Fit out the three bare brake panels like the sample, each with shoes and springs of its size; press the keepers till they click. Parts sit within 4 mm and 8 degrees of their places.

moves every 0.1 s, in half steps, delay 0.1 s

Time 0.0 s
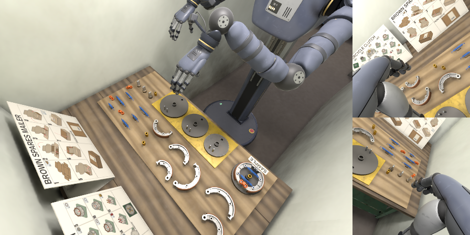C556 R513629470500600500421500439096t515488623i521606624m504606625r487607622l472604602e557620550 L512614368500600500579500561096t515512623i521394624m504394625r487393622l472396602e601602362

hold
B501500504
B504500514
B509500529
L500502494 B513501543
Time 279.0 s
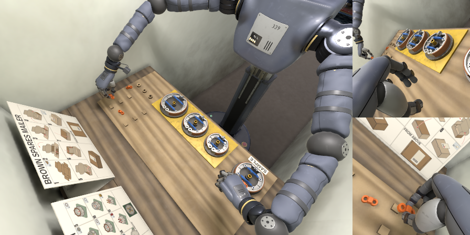C556 R418675400500600500431500428002t515534624i516557626m506545563r490542556l478542551e481593473 L549665284483597517524521405031t515476624i524430625m507430626r490460566l478461560e617617303

R530498467501504502500
R546498447t502510497r500501500
R559498438500502500500
R572498433500502500500
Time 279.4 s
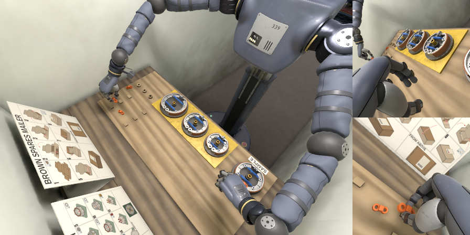C556 R425675392499600500429500429002t515534624i516557626m506545563r490543556l478542551e480592471 L549665284483597517524521405031t515476624i524430625m507430626r490460566l478461560e617617303

R577498433500504500500
R583502439
R588502444
R590500450500502500500
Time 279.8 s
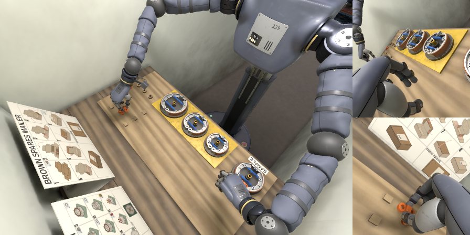C556 R442675378499600500428500431002t516534624i516557626m506545563r490543556l478542551e480594467 L549665284483597517524521405031t515476624i524430625m507430626r490460566l478461560e617617303

R593500453e501510470
R595500458499502498500
R597500464499502498500
R600500469502502499500
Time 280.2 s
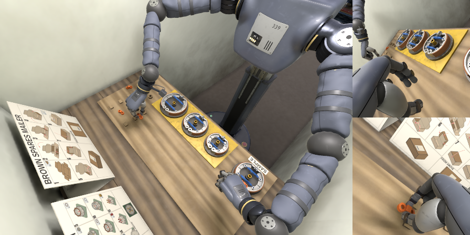C556 R462674368499600500427500432002t516534624i516557626m506545563r490543556l478542551e480596461 L549665284483597517524521405031t515476624i524430625m507430626r490460566l478461560e617616303

R599500474502502499500e505516464
R601500477500502500500e505514464
R602502481500502500500e508518460
R603500483e512524459
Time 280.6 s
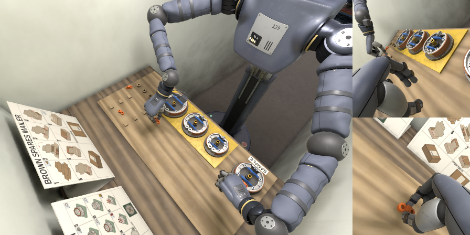C556 R483675362499600500426500433002t516534624i516557626m506545563r490543556l478542551e481600454 L549665284483597517524521405031t515476624i524430625m507430626r490460566l478461560e617617303

R603500487499502498500e515524456
R603502489e516524453
R602504492502502499500e519526450
R593506496e523528450
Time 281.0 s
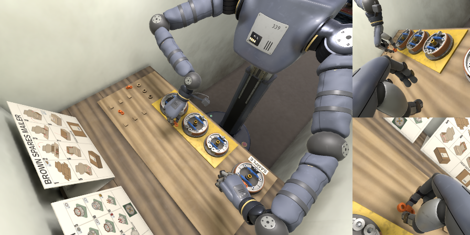C556 R506675359500600500425500434002t516534624i516557626m506545563r490543556l478542551e484605445 L549665284483597517524521405031t515476624i524430625m507430626r490460566l478461560e617617303

R578510497e522526459
R553522498500500500500e519524471
R528528500
R511520500
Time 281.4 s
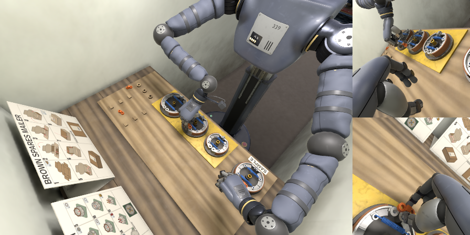C556 R520678358500600500425500434002t516534624i516557626m506545563r490543556l478542551e488611436 L549665284483597517524521405031t515476624i524430625m507430626r490460566l478461560e617617303

hold
hold
hold
R499500503498500501500
R497500503497500503500
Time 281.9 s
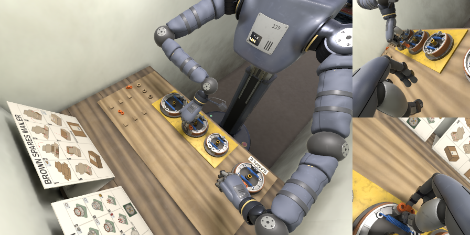C556 R521680358500600500424500434002t516534624i516557626m506545563r490543556l478542551e490613435 L549665284483597517524521405031t515476624i524430625m507430626r490460566l478461560e617617303

R498500505496500506500t501509498i501489496
R500498504494500507500
R499500503496500506500
hold
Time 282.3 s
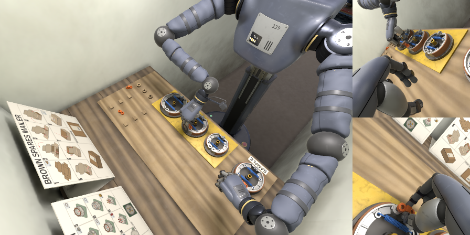C556 R521680359496600497425495435003t516533624i516556626m506545563r490543556l478542551e489613436 L549665284483597517524521405031t515476624i524430625m507430626r490460566l478461560e617617303

R500506500
R500508500
R500510500
R500510500
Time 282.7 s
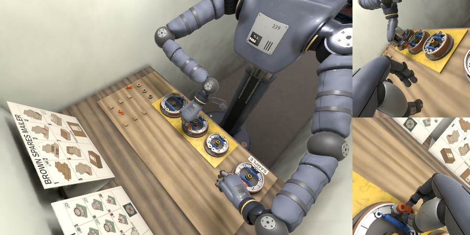C556 R520681359495600497425494435003t516533624i516556626m506545563r490543556l478542551e490614436 L549665284483597517524521405031t515476624i524430625m507430626r490460566l478461560e617617303

R500508500
R500504500
R501502502
hold
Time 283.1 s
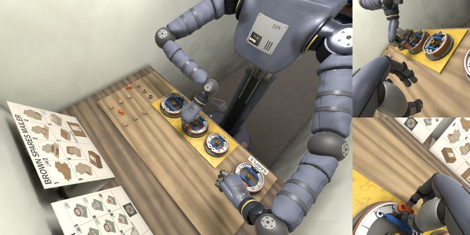C556 R520682358495600497425494435003t516533624i516556625m506545563r490543556l478542551e490615436 L549665284483597517524521405031t515476624i524430625m507430626r490460566l478461560e617617303

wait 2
Rt501507498i501492497
Rt500502499i500497499
Rt500499500i500501500
Rt500498500i500502500
Rt500497500i500503500
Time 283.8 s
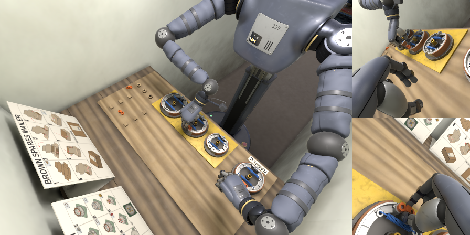C556 R520682359495600497425494434004t516532624i516558626m506545563r490543556l478542551e490615436 L549665284483597517524521405031t515476624i524430625m507430626r490460566l478461560e617617303

Rt500496500i499504500
Rt500496500i499507500m500499505r500498503l500499504
Rt499498500m500500505r500497504l500499503
Ri500503500m500500505r500499505l501498506
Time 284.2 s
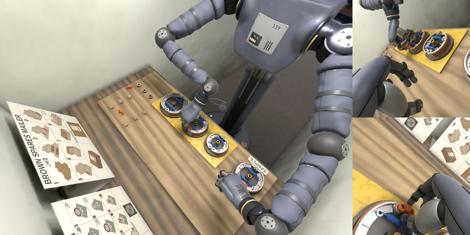C556 R520683359495600497425494435011t516528624i515563626m506545566r490542558l478541552e490615436 L549665284483597517524521405031t515476624i524430625m507430626r490460566l478461560e617617303

Rm500500502r500499503l500499503
Rm500498505l500500503
Rr500500502l500500502
R500496500m500499504r500500502
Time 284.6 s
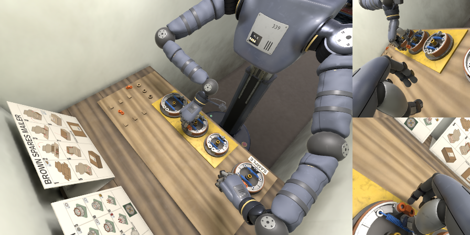C556 R520683359495600497425494435012t515528624i515565626m506544571r490540562l478540557e490615436 L549665284483597517524521405031t515476624i524430625m507430626r490460566l478461560e617617303

R500480500m500500502r500500502
R494462502m500501502r500500502l501500501
R463464510500498500500r500500502e476466527
R429476522499496498500r500500502e467456554
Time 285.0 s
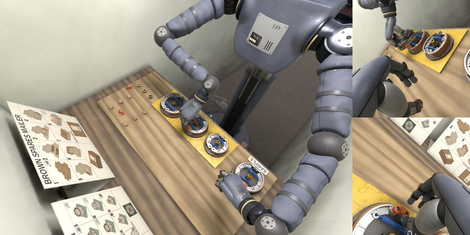C556 R519677359495600497425494434011t515528624i515565626m506543574r490540564l479540558e489613437 L549665284483597517524521405031t515476624i524430625m507430626r490460566l478461560e617617303

R409488532501494497500l500499501e467458573
R400496535501492497500e473462579
R395500533501492497500e479464577
R397500532502492499500e484464573
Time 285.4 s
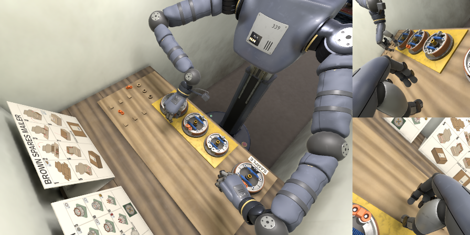C556 R499675366497600497428496431012t515528624i515565626m506544574r490540566l479539559e483604451 L549665284483597517524521405031t515476624i524430625m507430626r490460566l478461560e617617303

R397500534500492500500e490466566
R397498534500492500500
R395500535501492497500
R395500535501492497500
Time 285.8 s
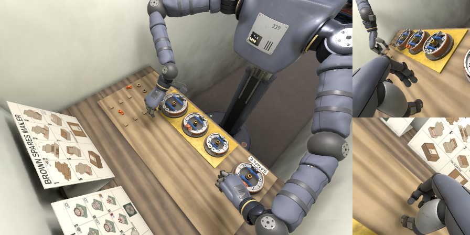C556 R477675373497600498432497426012t515528624i515565626m506544574r490540566l479539560e481597465 L549665284483597517524521405031t515476624i524430625m507430626r490460566l478461560e617617303

R397500534500494500500
R397498532500494500500e498474516
R397500534502492499500e496470506
R397500532502492499500e496472495
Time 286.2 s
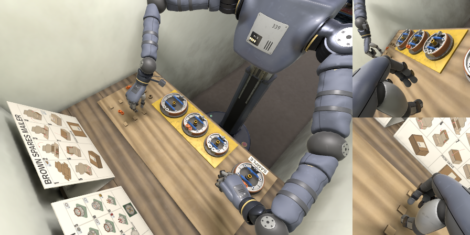C556 R455675381499600498436498423012t515528624i515565626m506544574r490540566l479539560e481592472 L549665284483597517524521405031t515476624i524430625m507430626r490460566l478461560e617616303

R397504534502492499500e496480489
R399506533502492499500
R412516528500494500500
R429524522500494500500
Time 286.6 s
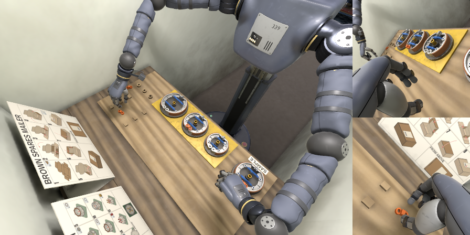C556 R433677389500600500441500419012t515528624i515565626m506544574r490540566l479539560e480587470 L549665284483597517524521405031t515476624i524430625m507430626r490460566l478461560e617617303

R458536514
R481538507
R496524501500498500500
R500508500
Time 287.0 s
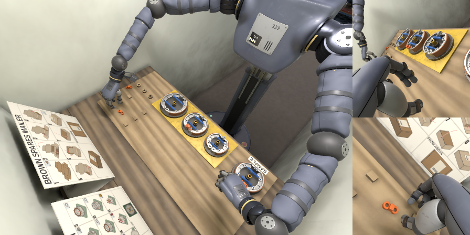C556 R425684391500600500443500418012t515528624i515565626m506544574r490540566l479539560e480595466 L549665284483597517524521405031t515476624i524430625m507430626r490460566l478461560e617617303

hold
hold
R508510493t500499500i499502500
R516520485
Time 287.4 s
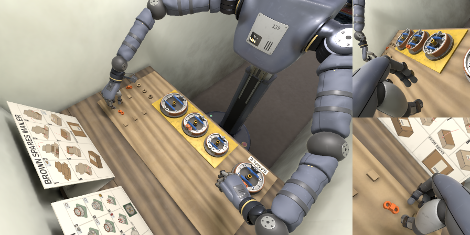C556 R425684391500600500443500418012t515528624i515565626m506544574r490540566l479539560e480596466 L549665284483597517524521405031t515476624i524430625m507430626r490460566l478461560e617617303

R518526486i500501500
R515524488501498502500
R508524493
R506524498500500500500
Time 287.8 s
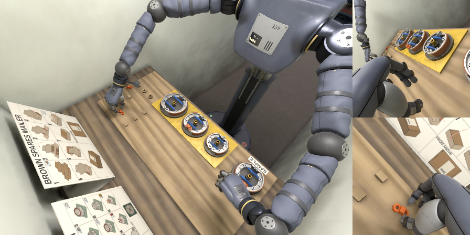C556 R428689388500600500444500417013t515527624i515567626m506544575r490540566l479539560e481598463 L549665284483597517524521405031t515476624i524430625m507430626r490460566l478461560e617617303

R504520499
R501514497
R502510499
hold
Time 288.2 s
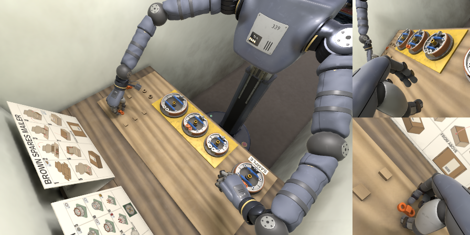C556 R429694388500600500444500417013t515527624i515566626m506544575r490540566l479539560e481601461 L549665284483597517524521405031t515476624i524430625m507430626r490460566l478461560e617617303

hold
Rt500505500i500495500
Rt500506500i500494500
Ri500494500
Rt500505500i500493500
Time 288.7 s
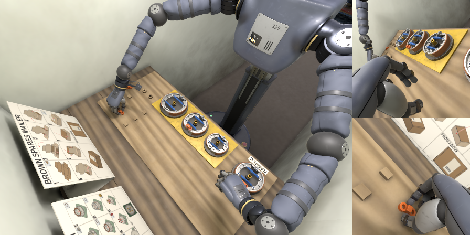C556 R429694388500600500444500417007t515531624i515563626m506544575r490540566l479539560e481601461 L549665284483597517524521405031t515476624i524430625m507430626r490460566l478461560e617617303

Rt500504500i501493500
Rt500504500i501492500
Rt501502499i501495498
Rt501507498i502491497m500500498r500500499l500501499
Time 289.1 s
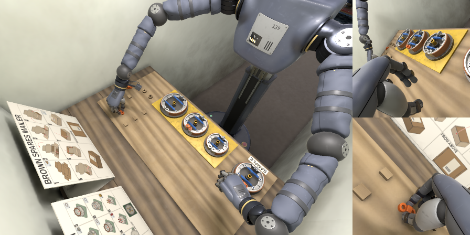C556 R429694388500600500444500417003t515534625i516558627m506544575r490540566l479539560e481601461 L549665284483597517524521405031t515476624i524430625m507430626r490460566l478461560e617617303

Rt501512496i502489495m500500497r500500497l501500497
Rl501501497
R500496500t501512496i501489496m500500497r500500497
R499480498m500500497r500500497l501500498e496480500
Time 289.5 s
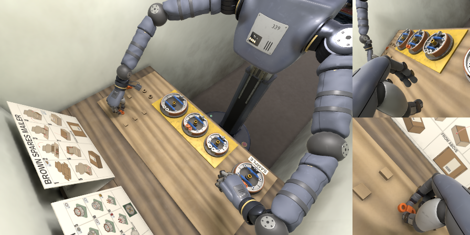C556 R429694388500600500444500417001t515534624i516557626m506544572r490540563l479539557e481601461 L549665284483597517524521405031t515476624i524430625m507430626r490460566l478461560e617617303

R495458493500502500500t502511497m500500497l500500498
R489440477500504500500i502488496m500500497r500500497l500500498
R483432457500508500500
R485440439500508500500m500500497r500501497l500501498
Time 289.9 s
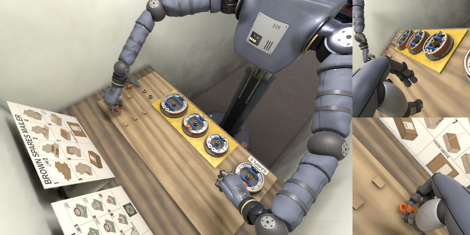C556 R427684385500600500442500419001t515535624i516558626m507544568r490540560l479540554e480595461 L549665284483597517524521405031t515476624i524430625m507430626r490460566l478461560e617616303

R487456434502508499500
R492472443500508500500t501511497m500500497l500501498
R495480459500506500500m500500497r499501498l500501498
R496490480
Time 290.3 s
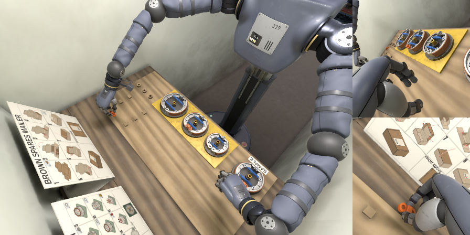C556 R425676372500600500437500422002t515534624i516557626m507544565r491541558l479541552e480592451 L549665284483597517524521405031t515476624i524430625m507430626r490460566l478461560e617616303

hold
Rm500501499r500502499
hold
hold
hold
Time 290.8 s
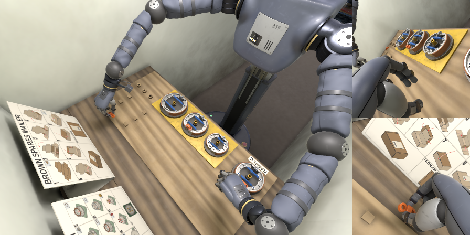C556 R424675370500600500437500423002t515534624i516557626m507545563r490543556l478541551e480592448 L549665284483597517524521405031t515476624i524430625m507430626r490460566l478461560e617616303

Re501514508
Re503524512
R500500500e505524513
Re504520509
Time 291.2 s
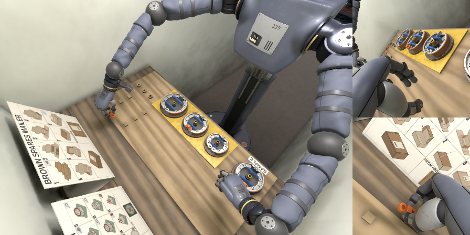C556 R425675370500600500437500422002t515534624i516557626m507545563r490543556l478541551e481594450 L549665284483597517524521405031t515476624i524430625m507430626r490460566l478461560e617617303

hold
R500500500
hold
hold
R519500495498502501500
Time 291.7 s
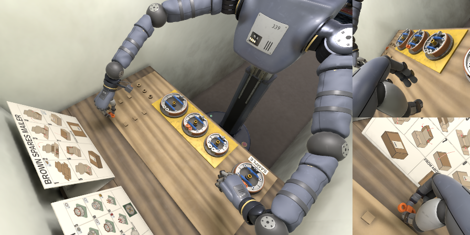C556 R424675370500600500437500423002t515534624i516557626m507545563r490543556l478541551e481597451 L549665284483597517524521405031t515476624i524430625m507430626r490460566l478461560e617617303

R542498488498506501500
R565496485500508500500
R581496487500510500500
R594498504500510500500
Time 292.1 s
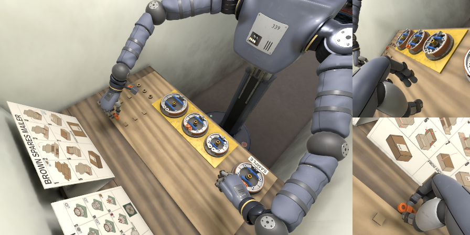C556 R432675368500600500434500425002t515534624i516557626m507545563r490543556l478541551e480595453 L549665284483597517524521405031t515476624i524430625m507430626r490460566l478461560e617617303

R601500521500510500500
R599500532499508498500
R599502538499506498500
R596502542500504500500e504504542
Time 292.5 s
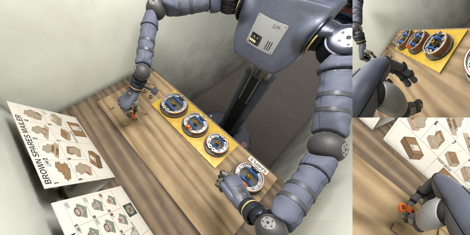C556 R453675371499600500429499430002t515534624i516557626m507545563r490543556l478541551e480595463 L549665284483597517524521405031t515476624i524430625m507430626r490460566l478461560e617617303

R597504544502504499500e504504537
R595504544501504497500e506508536
R592506548501504497500e507510534
R582508545500504500500
